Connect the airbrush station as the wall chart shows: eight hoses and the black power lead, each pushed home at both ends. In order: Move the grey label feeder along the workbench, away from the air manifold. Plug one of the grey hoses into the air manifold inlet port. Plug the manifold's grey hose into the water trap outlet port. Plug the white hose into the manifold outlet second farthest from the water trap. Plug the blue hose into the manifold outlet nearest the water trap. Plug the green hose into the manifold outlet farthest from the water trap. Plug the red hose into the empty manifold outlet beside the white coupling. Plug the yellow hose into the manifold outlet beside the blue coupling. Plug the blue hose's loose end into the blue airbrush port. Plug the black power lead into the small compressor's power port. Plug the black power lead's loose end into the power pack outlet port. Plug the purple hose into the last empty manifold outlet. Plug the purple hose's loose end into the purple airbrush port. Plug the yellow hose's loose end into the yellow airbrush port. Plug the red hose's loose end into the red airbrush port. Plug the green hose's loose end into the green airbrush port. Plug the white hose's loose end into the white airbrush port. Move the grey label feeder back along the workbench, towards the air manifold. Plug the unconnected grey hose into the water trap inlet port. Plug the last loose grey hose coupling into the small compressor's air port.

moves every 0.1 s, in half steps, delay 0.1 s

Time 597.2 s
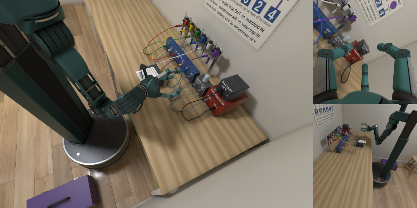C556 R533609360591497542535450420070t500457652i538522653m463521652e451652345

hold
hold
hold
hold
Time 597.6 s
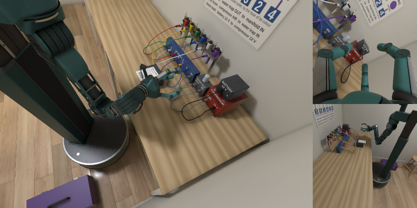C556 R533609360591497542535450420070t500457652i538522653m463521652e451652345

hold
hold
hold
hold
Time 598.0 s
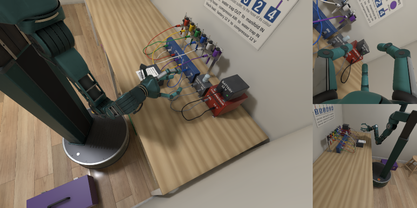C556 R533609360591497542535450420070t500457652i538522653m463521652e451652345

done
